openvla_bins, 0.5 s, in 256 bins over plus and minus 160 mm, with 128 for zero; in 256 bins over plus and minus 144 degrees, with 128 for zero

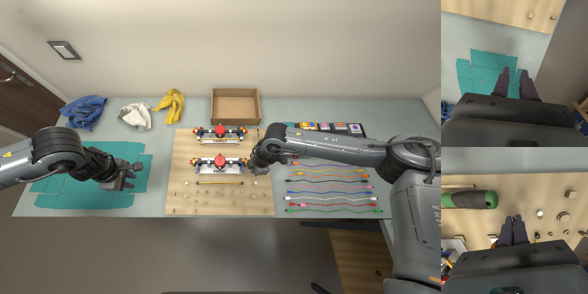R 154 104 748, -4 41 91, 16 90 -40, 8. L -332 126 598, 0 40 91, -1 91 -40, 25. Base. Head 0 66. Camera 769, 0 -41 -91

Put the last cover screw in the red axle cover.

137 128 123 128 115 99 0 128 128 128 128 128 128 68 128 128 128 128 128
